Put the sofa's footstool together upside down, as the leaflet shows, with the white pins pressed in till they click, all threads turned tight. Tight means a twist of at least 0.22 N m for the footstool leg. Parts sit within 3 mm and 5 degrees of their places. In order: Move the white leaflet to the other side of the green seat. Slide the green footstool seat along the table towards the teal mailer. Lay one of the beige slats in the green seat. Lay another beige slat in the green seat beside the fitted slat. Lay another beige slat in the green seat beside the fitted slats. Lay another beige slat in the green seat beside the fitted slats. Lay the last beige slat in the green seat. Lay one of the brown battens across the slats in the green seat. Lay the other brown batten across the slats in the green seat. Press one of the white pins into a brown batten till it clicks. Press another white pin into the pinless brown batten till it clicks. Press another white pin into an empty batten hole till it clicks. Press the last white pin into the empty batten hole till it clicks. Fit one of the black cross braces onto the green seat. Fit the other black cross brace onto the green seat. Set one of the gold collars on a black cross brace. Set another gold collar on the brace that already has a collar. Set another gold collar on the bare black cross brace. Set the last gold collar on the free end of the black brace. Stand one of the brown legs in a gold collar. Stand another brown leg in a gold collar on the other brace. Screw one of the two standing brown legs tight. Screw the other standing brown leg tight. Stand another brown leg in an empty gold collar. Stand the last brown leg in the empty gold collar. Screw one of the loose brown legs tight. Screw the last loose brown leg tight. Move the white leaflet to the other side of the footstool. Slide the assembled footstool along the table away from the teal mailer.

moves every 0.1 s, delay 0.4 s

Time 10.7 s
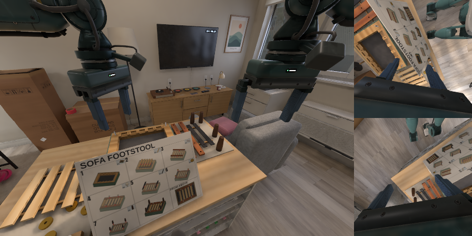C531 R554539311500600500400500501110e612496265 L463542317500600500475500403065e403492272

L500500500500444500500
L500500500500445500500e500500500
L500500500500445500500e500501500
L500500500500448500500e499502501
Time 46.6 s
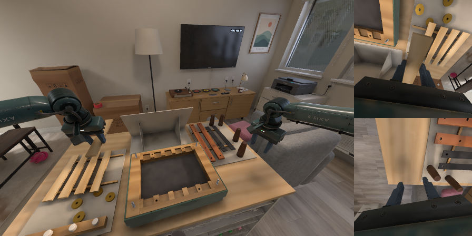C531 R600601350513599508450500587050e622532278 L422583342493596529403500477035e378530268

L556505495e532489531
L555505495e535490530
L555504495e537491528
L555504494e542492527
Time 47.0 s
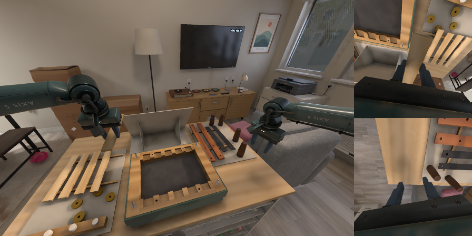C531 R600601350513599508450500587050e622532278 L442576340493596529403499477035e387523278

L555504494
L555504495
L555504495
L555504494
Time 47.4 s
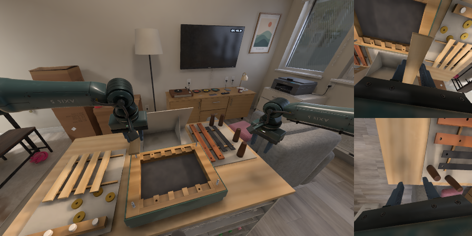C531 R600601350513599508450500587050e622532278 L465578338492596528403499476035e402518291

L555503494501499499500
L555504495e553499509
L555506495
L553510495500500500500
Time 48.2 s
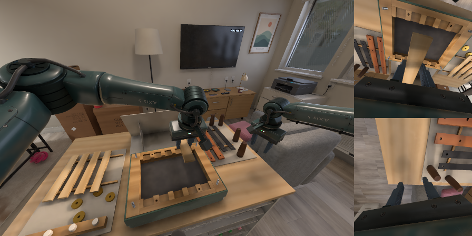C531 R600601350513599508450500587050e622532278 L512582334492595529403499475035e444517306

L501540500
L500537500
L500536500
L500536499
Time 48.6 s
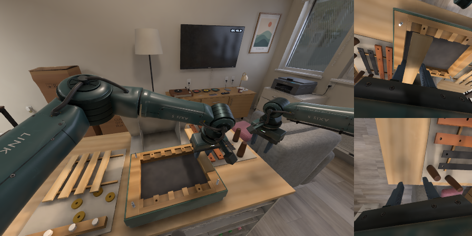C531 R600601350513599508450500587050e622532278 L527595332492596528403499475035e459525307

L499533500
L499527500
L500515500
hold
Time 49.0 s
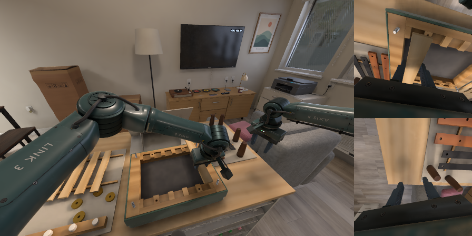C531 R600601350513599508450500587050e622532278 L528611333492596529403499475035e462534308

L500500500
hold
hold
L501500502
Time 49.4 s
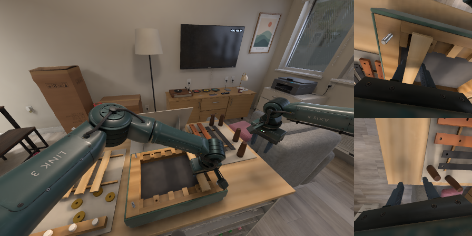C531 R600601350513599508450500587050e622532278 L528623332492595529403499475035e464540308

L502501505500499500500
L502504505
L501505504
L501507502500500499500
L500508501
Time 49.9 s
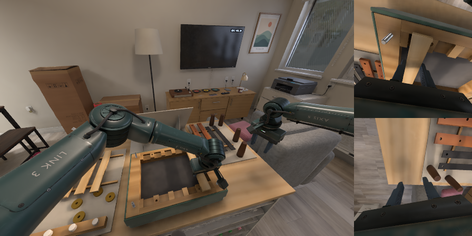C531 R600601350513599508450500587050e622532278 L528623333492596529403499475035e464541308

hold
L500502500
hold
hold
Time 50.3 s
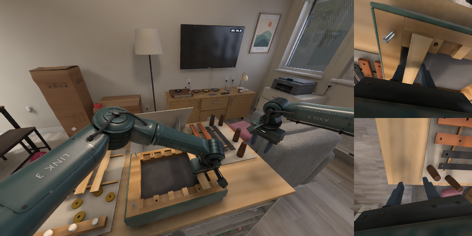C531 R600601350513599508450500587050e622532278 L528625334493596528403500474035e465542308

L500500500500500500510
L500500500500500500509
hold
hold
hold
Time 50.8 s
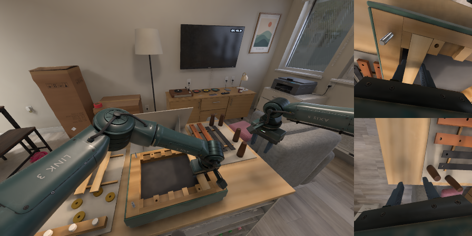C531 R600601350513599508450500587050e622532278 L528626334493596528403500474035e465543308

hold
L498486500
L494473500
L477474501
L459485502500500501504
L448494503
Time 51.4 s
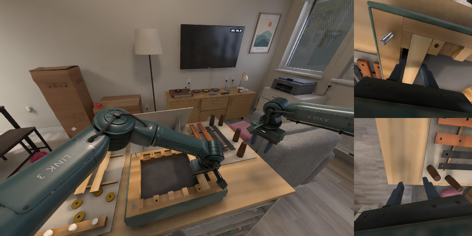C531 R600601350513599508450500587050e622532278 L528626334493596528403500474044e464542308

L445498503499501500500
L445500502e451489497
L445500503
L445501502
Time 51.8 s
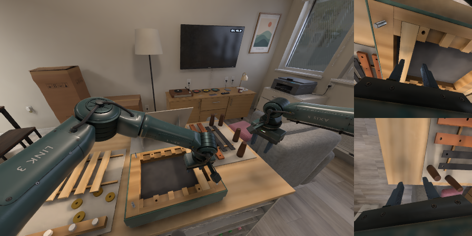C531 R600601350513599508450500587050e622532278 L516617335492595529403500474047e450535310

L445501502
L446501502
L446500503501501500500
L445501503e456495477
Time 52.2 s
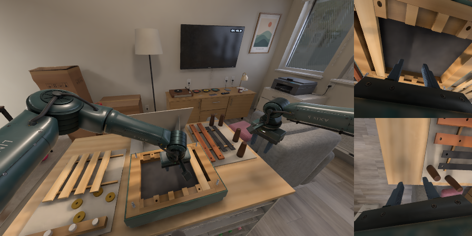C531 R600601350513599508450500587050e622532278 L496617336493596528403500475048e434532309

L445501503
L446500503e458505472
L446500503500500501500e456512468
L445501502e460516466
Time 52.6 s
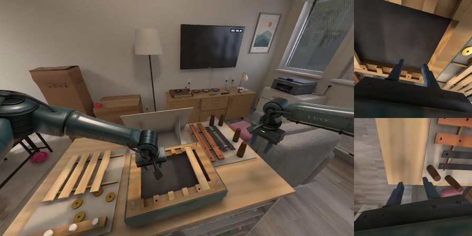C531 R600602350513599508450500587050e622532278 L473617337493596529403500476048e413530302

L445500503e464515464
L445500503500501500500
L446501503
L446502503
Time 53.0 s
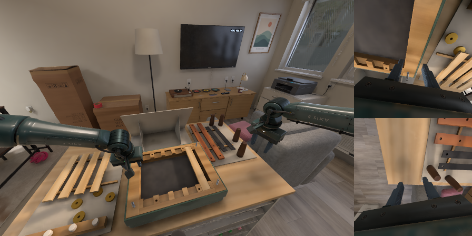C531 R600601350513599508450500587050e622532278 L447617338493596529403500476048e390533286

L447506503e483512471
L454518502e488515479
L464530501e494513489
L479533501e500509501
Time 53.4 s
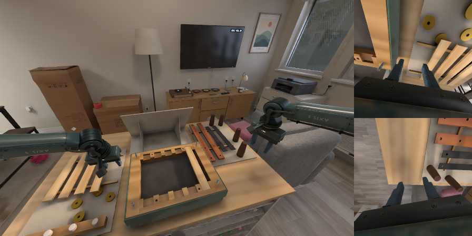C531 R600601350513599508450500587050e622532278 L426617339494596529403500477048e381536274

L492529501
L499517500
hold
hold
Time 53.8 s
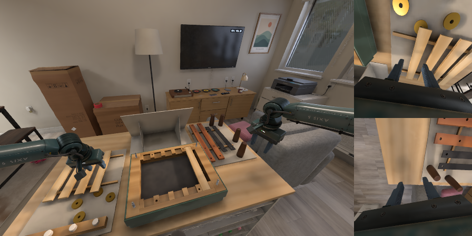C531 R600601350513599508450500587050e622532278 L406627339493596528403500477048e376543265

hold
hold
L500509500
L500518499
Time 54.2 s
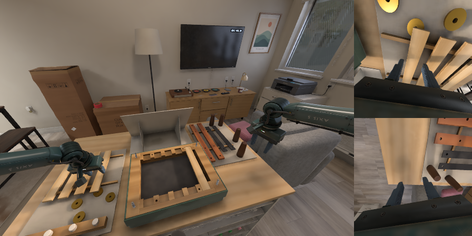C531 R600602350513599508450500587050e622532278 L405633339493596529403500477048e376544267

L500521499
L500516499
L501509499
L500503500
hold
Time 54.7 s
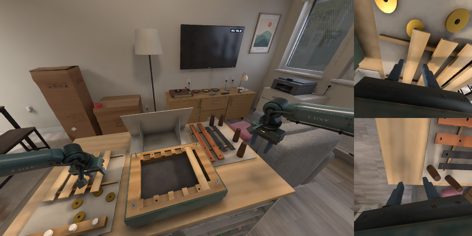C531 R600602350513599508450500587050e622532278 L405637339493596529403500477048e377546268

L500500500500500500460
L500500500500500500460
L500500500500500500460
L500500500500500500463
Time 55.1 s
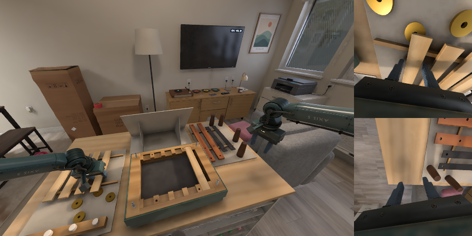C531 R600602350513599508450500587050e622532278 L405641339493596529403500477048e377547269

hold
hold
hold
hold
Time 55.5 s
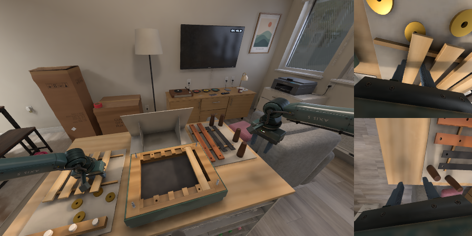C531 R600602350513599508450500587050e622532278 L405641339493596529403500477035e377547269

L500485500
L500469500
L500454500
L500447500
L499444500
L499444500
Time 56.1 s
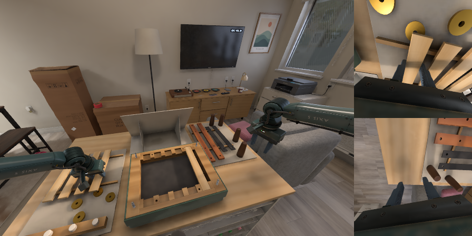C531 R600602350513599508450500587050e622532278 L405635339493596529403500477035e376545267

L500444500
L500444501
L501445501
L504446500
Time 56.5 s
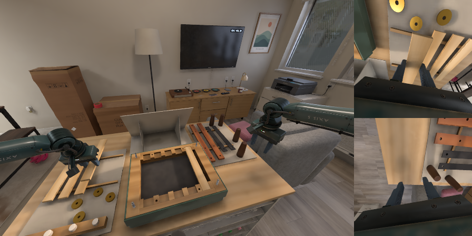C531 R600602350513599508450500587050e622532278 L405615339493596529403500477035e374541261

L515451499e504485506
L528459498e507481512
L542475497500500501500
L551490496
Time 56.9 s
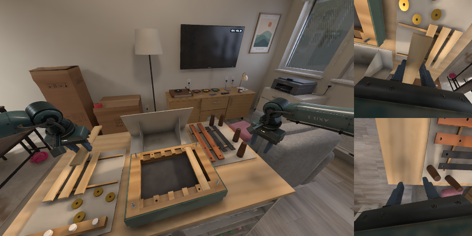C531 R600602350513599508450500587050e622532278 L405588339494596529403500477035e373536257

L555500496
L555504496
L556504495500499499500e523485531
L556504495
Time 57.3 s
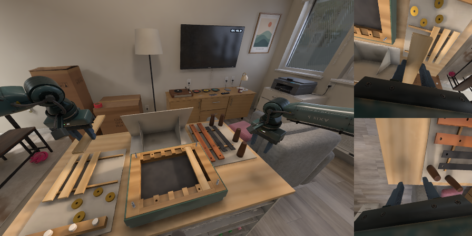C531 R600601350513599508450500587050e622532278 L419576338493595529403499477035e375530262

L556504495
L555504496
L555504496
L555503496e542489530
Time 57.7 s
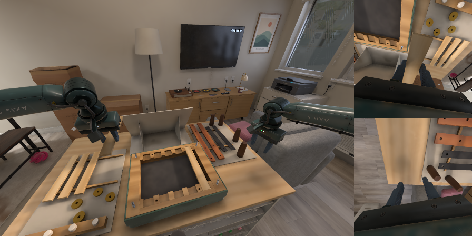C531 R600601350513599508450500587050e622532278 L442577336492596529403499476035e384525275

L556503496e545489527
L555504496
L556504495500499500500
L555504495
